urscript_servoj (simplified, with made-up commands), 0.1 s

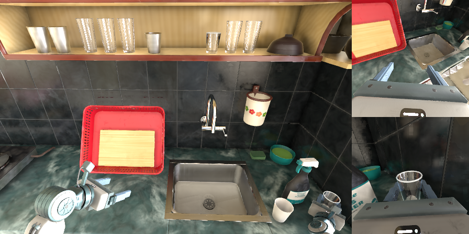R joints 25 25 37 74 28 136, 700 -681 220, 74 -67 -7, -67 -74 0, 57. L joints 7 18 125 37 -76 167, 573 225 434, 71 -40 -58, -50 -87 -1, 92. Torso joints 940. Head 2 29. Camera 146 2 960, 87 3 -49, 3 -100 0
right: servoj([0.4385, 0.4388, 0.6543, 1.2954, 0.4867, 2.3662])
right: rq_move(124)
left: servoj([0.1268, 0.3202, 2.1764, 0.6541, -1.3294, 2.9133])
left: rq_move(43)
set_torso([0.940])
set_head([0.0317, 0.5054])

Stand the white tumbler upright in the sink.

right: servoj([0.4018, 0.4541, 0.7566, 1.4430, 0.4719, 2.2258])
right: rq_move(130)
